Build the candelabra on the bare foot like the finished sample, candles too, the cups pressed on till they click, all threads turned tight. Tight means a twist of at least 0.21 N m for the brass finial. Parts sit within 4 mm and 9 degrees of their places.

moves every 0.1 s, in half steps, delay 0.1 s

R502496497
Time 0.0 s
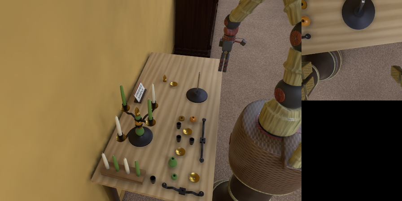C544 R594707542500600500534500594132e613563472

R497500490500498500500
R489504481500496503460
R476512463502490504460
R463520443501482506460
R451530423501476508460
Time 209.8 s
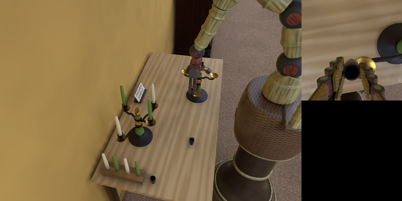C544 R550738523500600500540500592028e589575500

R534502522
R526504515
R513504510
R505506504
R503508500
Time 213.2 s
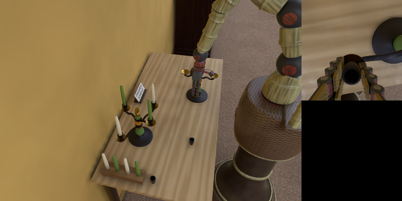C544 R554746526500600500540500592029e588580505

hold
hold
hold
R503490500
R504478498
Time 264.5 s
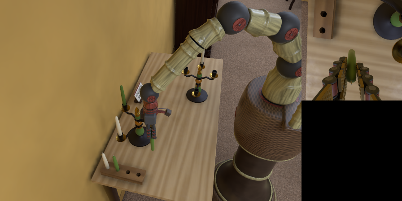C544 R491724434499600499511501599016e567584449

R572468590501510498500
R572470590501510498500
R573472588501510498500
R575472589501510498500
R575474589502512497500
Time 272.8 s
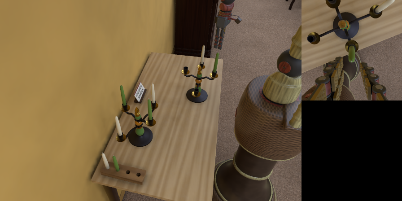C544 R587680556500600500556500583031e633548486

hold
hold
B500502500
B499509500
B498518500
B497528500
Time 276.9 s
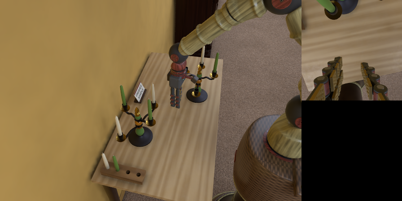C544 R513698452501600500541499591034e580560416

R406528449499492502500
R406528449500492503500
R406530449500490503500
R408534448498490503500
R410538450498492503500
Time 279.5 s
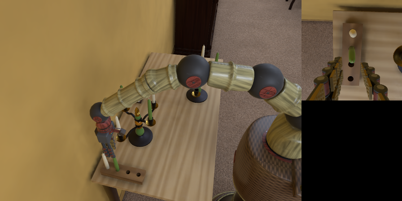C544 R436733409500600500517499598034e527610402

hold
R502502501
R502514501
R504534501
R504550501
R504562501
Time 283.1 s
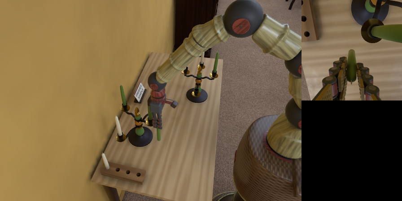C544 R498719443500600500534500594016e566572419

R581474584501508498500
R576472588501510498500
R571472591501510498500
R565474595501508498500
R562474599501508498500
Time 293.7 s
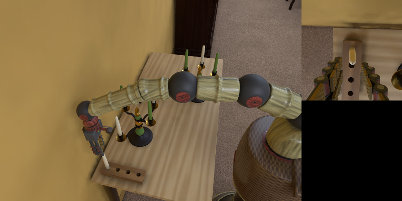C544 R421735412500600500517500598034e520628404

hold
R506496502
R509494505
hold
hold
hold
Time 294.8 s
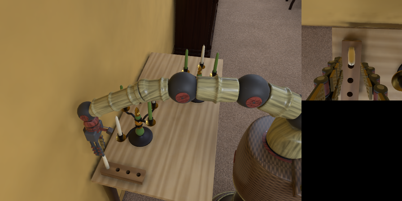C544 R421739413500600500517500598034e520630404

R504558501
R504562501
R504552501
R504538501500502503478
R504520501
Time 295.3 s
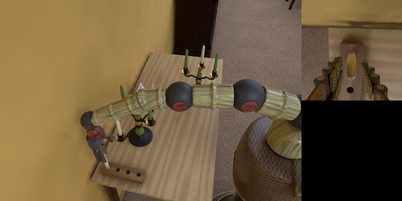C544 R421752413500600500518500598034e518640404

R507508501500500500500
hold
R504496501
hold
hold
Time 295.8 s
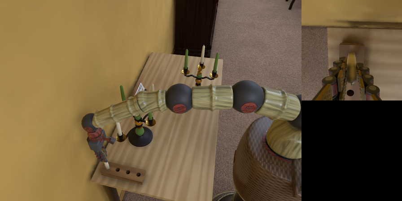C544 R421754413500600500518500598016e518642404

hold
hold
R504484501
R504466501
R507436501
R516414502
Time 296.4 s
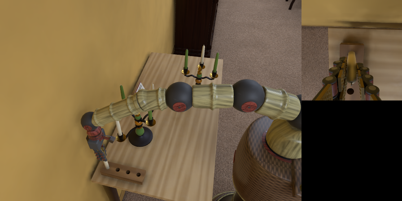C544 R421749413500600500518500598016e518637404

R532404508500502500500
R554408512500504500500
R579422519500506500500
R594432526498508499500
R602440529500508497500
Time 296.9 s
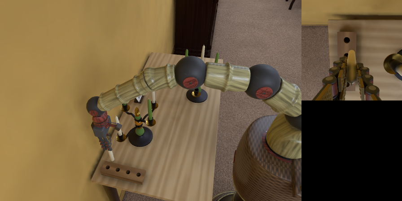C544 R436728417499600500522500598016e529607406

R602440532500508497500
R600440535500508497500
R600440538500508497500
R600440541500508497500
R599440542500508497500
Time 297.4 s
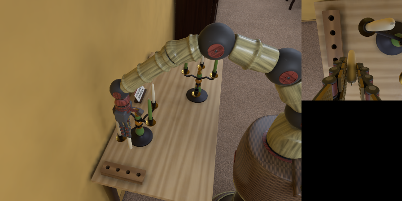C544 R461713426499600500528500596016e547584409

R597440545500508497500
R596442550500508497500
R593442553500508497500
R592444557501508498500
R591454562501508498500
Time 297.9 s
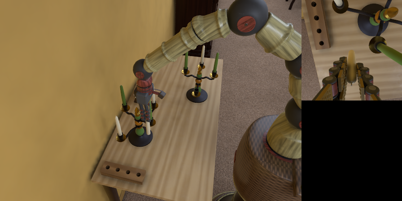C544 R485699439499600500535500594016e567568413

R593468566500510497500
R592486570500510497500
R592500577500510497500
R589508580501508498500
R587510584501508498500
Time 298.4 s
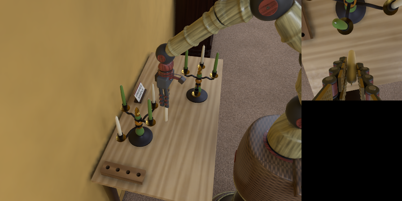C544 R507696457499600499543501590016e580562419

R584510587501510498500
R582510590501510498500
R578510592503510500500
R575510595501508498500
R571510597501508498500
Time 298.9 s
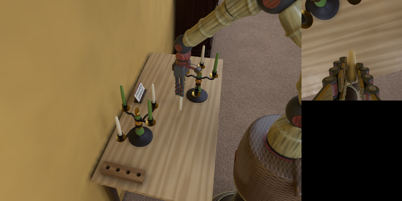C544 R527700481499600499550501587016e587562429

R567510599501508498500
R563512601503510500500
R561512601503510500500
R555510599503508500500
R548508594501508498500
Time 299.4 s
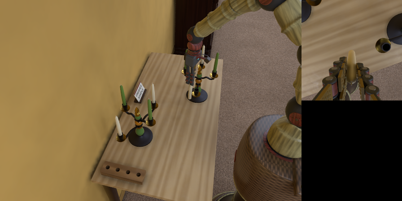C544 R544704509499600499557501582016e591567442

R539506579501506498500
R530504562503504500500
R519502538
R510498520503502500500
R505498507
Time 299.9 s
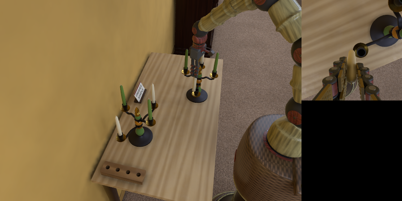C544 R549705521500600500560500580016e593571451

hold
hold
hold
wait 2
R499494494
R498494493
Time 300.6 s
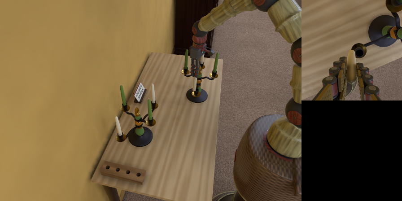C544 R549705522500600500560500580016e593571451

hold
hold
hold
R511498506
R520498513
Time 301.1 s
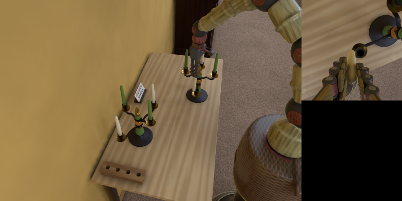C544 R549705522500600500560500580016e593571451

R524500519
R524500519
R519504512
R510506503
R504514498
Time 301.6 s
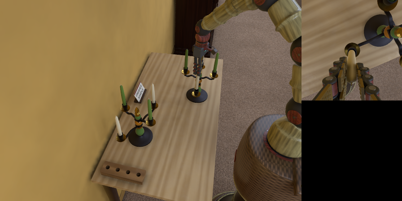C544 R554707526500600500560500580016e594573454

R501520496
R501528496
R502528497
R502522497
R502514497
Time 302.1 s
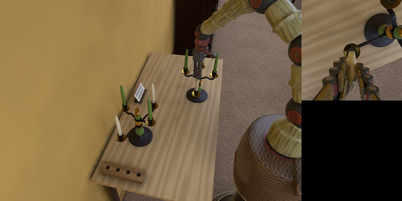C544 R554714526500600500560500580016e593576457

hold
R501500496
hold
hold
hold
R501498498500500500515
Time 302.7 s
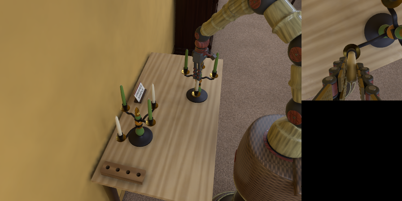C544 R554715526500600500560500580016e593577457

hold
hold
hold
hold
hold
hold
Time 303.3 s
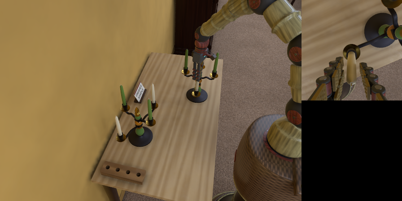C544 R554715527500600500560500580031e592577457

hold
R501488496
R501476496
R502452497
R502424497
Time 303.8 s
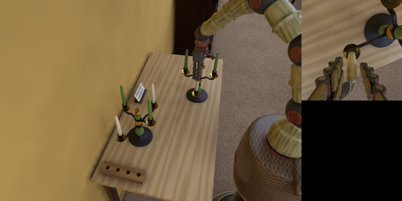C544 R554711526500600500560500580031e593575455

R506404489
R514400476
R526410454500500500540
R538426433498500499540
R546440416498500499540
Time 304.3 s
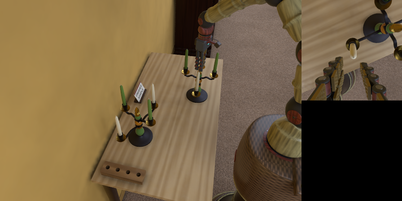C544 R558689518500600501560500580031e601561441

R549448411498500499540
R547454417498500499540
R539462431498500499540
R528474451498500499540
R518484471498502499535
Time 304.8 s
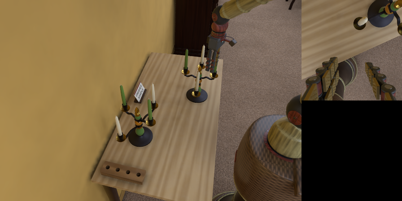C544 R569678500500600501560499580064e611552423

R510492485
hold
R504496495
hold
hold
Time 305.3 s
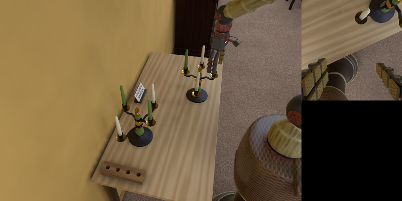C544 R570678498500600500561500580090e612551421

hold
hold
hold
hold
hold
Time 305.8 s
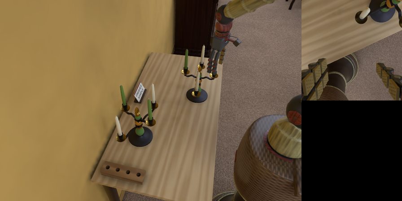C544 R570678498500600500561500580090e612551421

hold
hold
hold
hold
hold
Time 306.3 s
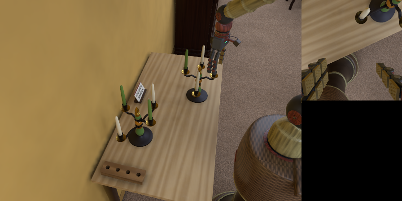C544 R570678498500600500561500580090e612551421

done
